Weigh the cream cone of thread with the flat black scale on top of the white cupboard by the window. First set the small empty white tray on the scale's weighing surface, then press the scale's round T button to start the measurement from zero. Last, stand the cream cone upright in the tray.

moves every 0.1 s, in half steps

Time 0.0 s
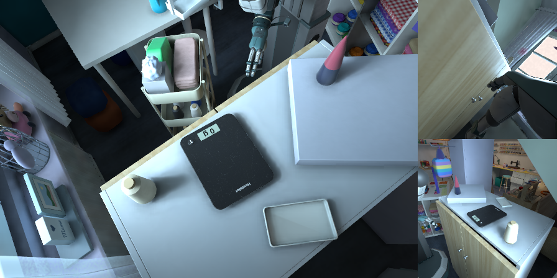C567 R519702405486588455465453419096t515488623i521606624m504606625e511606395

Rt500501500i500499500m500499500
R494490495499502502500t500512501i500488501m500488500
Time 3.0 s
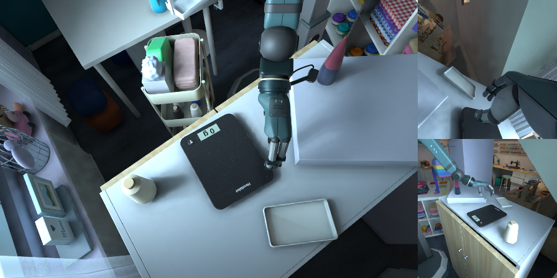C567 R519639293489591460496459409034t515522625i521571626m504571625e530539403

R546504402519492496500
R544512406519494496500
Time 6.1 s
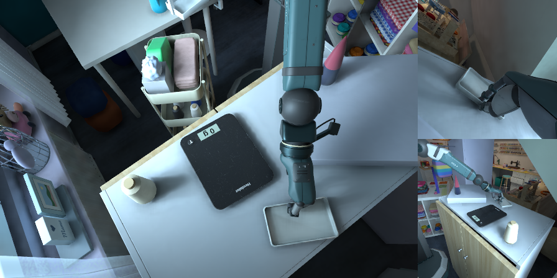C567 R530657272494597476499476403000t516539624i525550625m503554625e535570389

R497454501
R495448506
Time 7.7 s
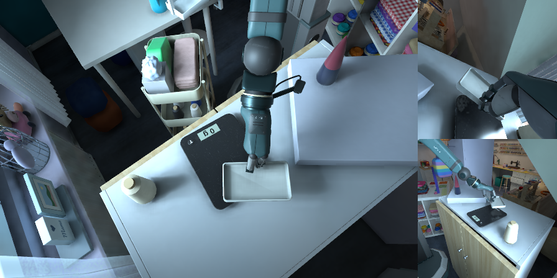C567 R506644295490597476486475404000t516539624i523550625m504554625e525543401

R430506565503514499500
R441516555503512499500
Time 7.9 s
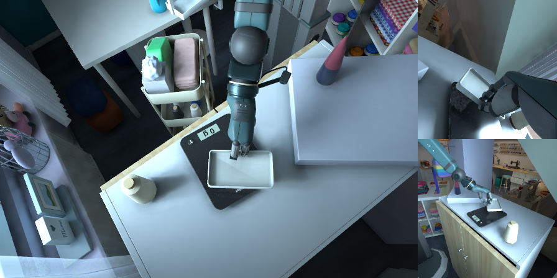C567 R499644302490597477481476405000t516539624i523550625m504554625e522539404

R460530537500508500500
R476540520
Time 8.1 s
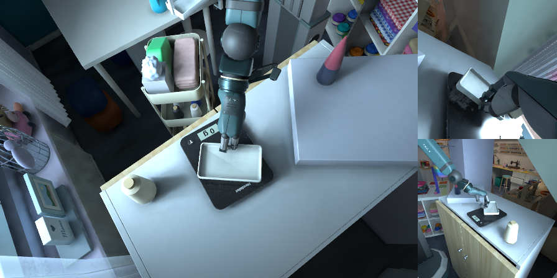C567 R494647306489597478478476406000t516539624i523550625m504554625e520539405

R490540509
R495530502
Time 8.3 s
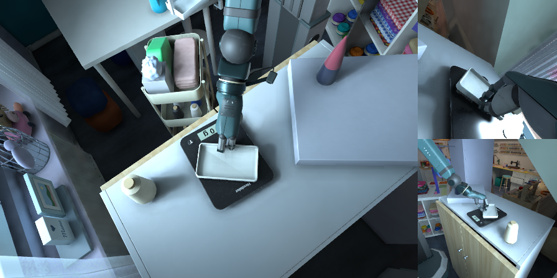C567 R493651307489597478477476406000t516539624i523550625m504554625e519542403

R497516501500500500500
hold
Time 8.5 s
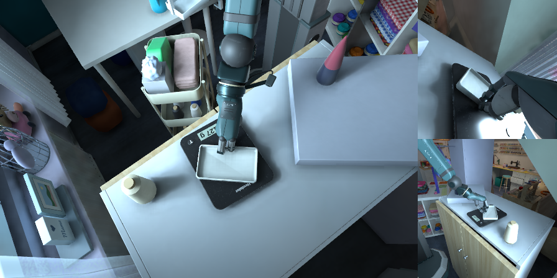C567 R493654307488597478477476406000t516539624i523550625m504554625e519543403

hold
hold
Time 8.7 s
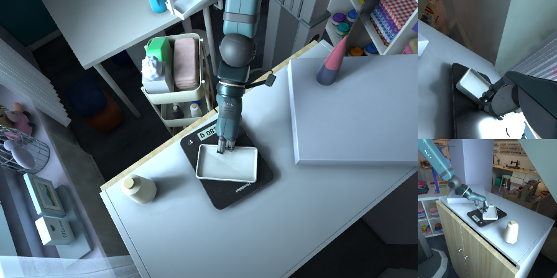C567 R493654308488597478477476406000t516539624i523550625m504554625e519543403

R500500500t503518493i497487494m501494497
R500498500t501506498i499495498m500498499
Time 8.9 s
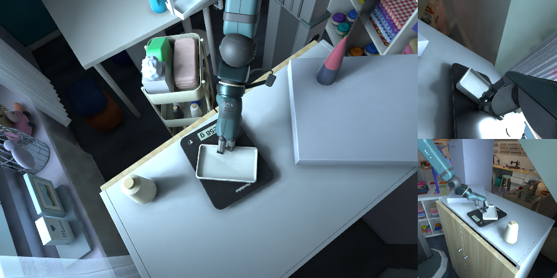C567 R493654307488597478477476406000t516539624i523550625m504554625e519543403

Rt500499500i500501500m500501500
Rt500497500i500503500m499503500
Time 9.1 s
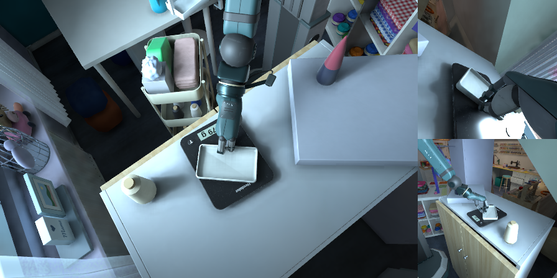C567 R493653307488597478477476406000t516538625i523551626m504555625e519543403

Rt500495500i500505500m500505500
Rt500483499i501522500m500512499
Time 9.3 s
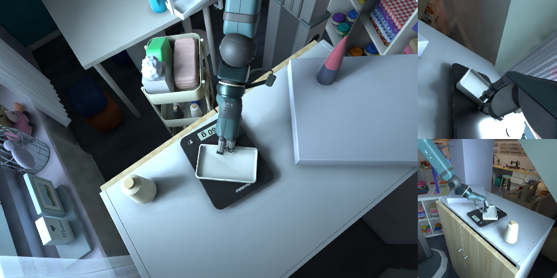C567 R493653307488597478477476406004t516536624i523554626m504557625e519543403

Rt500471499i499532499m500522500
R500498500t500458497i500531500m500526501
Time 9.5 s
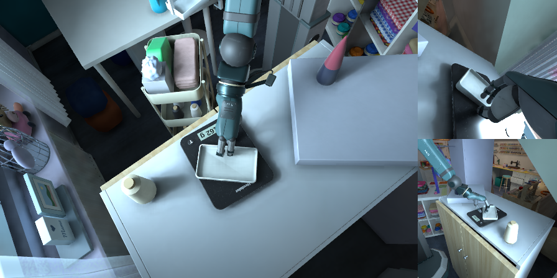C567 R493653307488597478477476406027t516526624i524570626m504567625e519543403

R499482502t500460496i498519499
R495464502498498504500t501466495i498508500m501513500
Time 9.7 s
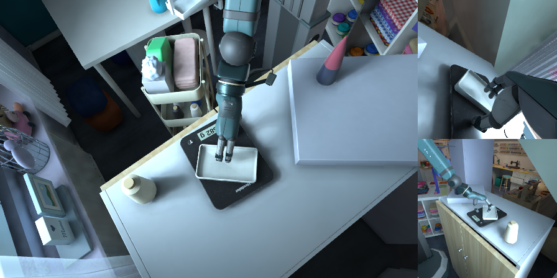C567 R493651307488597478477476406069t516501623i523587626m504583626e519542403

R480454500492496512500t502490498
R466456498488494521500t501508503
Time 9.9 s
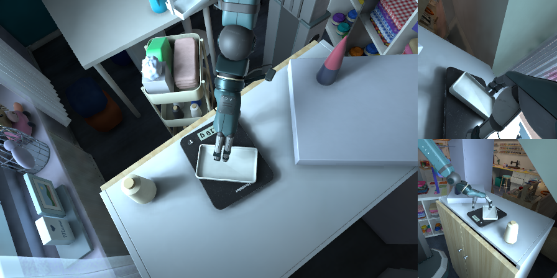C567 R491647307485596476480473406087t516487620i522589626m504588626e519539405

R455466498486492527500t500513504
R449478497484492530500t500513503
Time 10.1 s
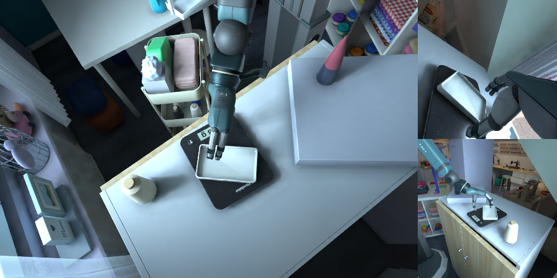C567 R486643307477593470485467407079t517495623i521589626m504589625e518538406

R448488494484492532500t498509501
R450492495485494533500
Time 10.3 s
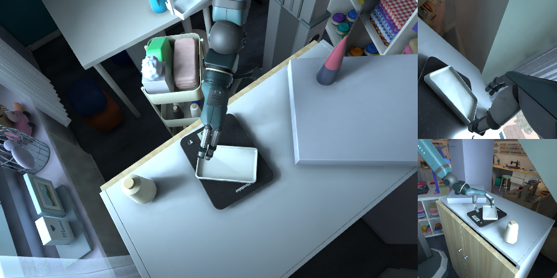C567 R480641306467587464492460409073t516502624i521589626m504589625e516539406

R451496498485496533500
R455498498486496531500
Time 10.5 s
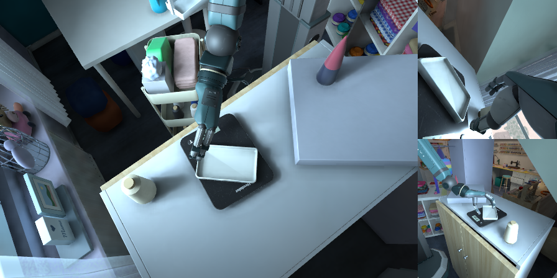C567 R475640305458581459499454411071t515504624i521589626m504589625e514541405

R466506498489498524500
R475512498493498516500
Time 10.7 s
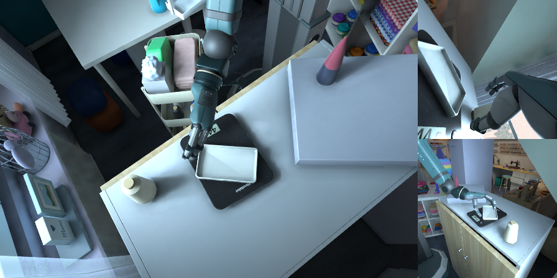C567 R471640305452576456504452413070t515504624i521589626m504589625e512544404

R485512500496500509500
R493506501498500504500
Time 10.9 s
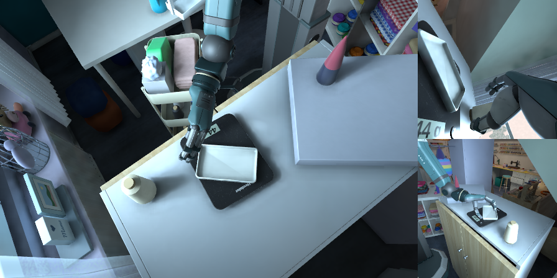C567 R469641305448572454507450414070t515504624i521589626m504589625e511546404

hold
hold
